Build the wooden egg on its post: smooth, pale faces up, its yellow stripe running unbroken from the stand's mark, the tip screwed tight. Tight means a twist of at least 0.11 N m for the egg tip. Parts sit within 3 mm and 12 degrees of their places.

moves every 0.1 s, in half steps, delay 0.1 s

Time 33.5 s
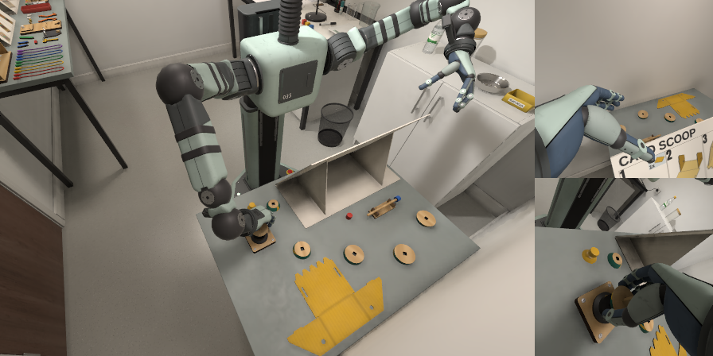C552 R497663330501600500568500574045t514511605i517568606m504569606r489568602e458572362 L614592387440571463447500585080t513510603i518411604m503410605r489410602e635578493

hold
hold
Rt500496500i500504500m500503500r500504500
Rt500493500i500507500m500507500r500507500
Rt500491500i500508500m500509500r500508500
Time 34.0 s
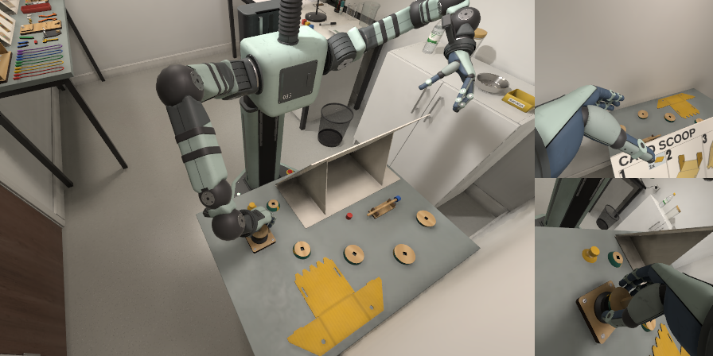C552 R497663330501600500568500574051t513508605i517572606m504571605r489572603e458572362 L614592387440571463447500585080t513510603i518411604m503410605r489410602e635578493

Rm500506500
hold
hold
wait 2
R498496501 L499494503
R498484501e501488497 L499484503e501484497
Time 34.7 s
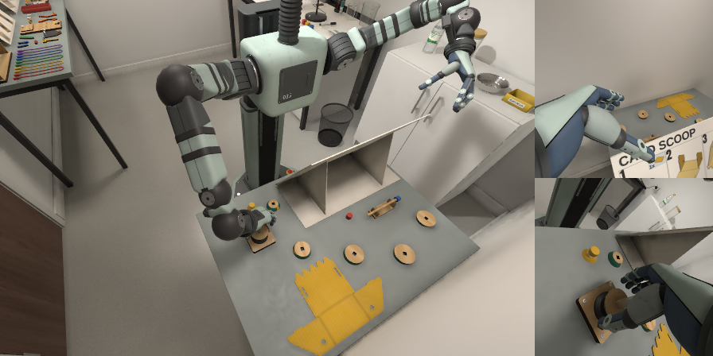C552 R497663330501600500568500574063t513501605i517577606m503577605r489577603e458572362 L614591387440571463447500585080t513510603i518411604m503410605r489410602e635578493

R498468501e502470496 L498468501e501466497
R499452503e503456498 L497454502e501452497
R499444503e501452502 L498444504e498448497
R499446503e501454502 L499446503e498450497
R498452501e502458499 L499452503e500454496
